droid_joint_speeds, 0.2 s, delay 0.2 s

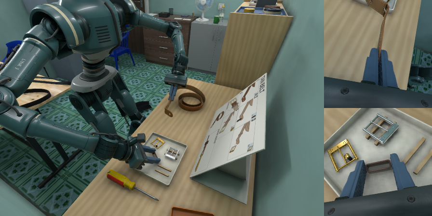R joints 33 70 -67 92 -57 21 -66, 476 -317 19, 53 54 -65, 72 -70 0, 40. L joints 69 34 -95 97 -79 32 -40, 440 -26 95, 3 -76 -65, -100 -5 1, 3. Torso joints 435. Base. Camera 650 -655 568, -30 72 -63, 92 38 -1

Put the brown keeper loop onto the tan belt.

[0.02, 0.02, -0.01, 0.03, -0.02, 0.00, 0.04, 0.74, 0.00, 0.00, 0.00, 0.00, 0.00, 0.00, 0.00, 1.00, 0.000, 0.000, 0.000, 0.00]
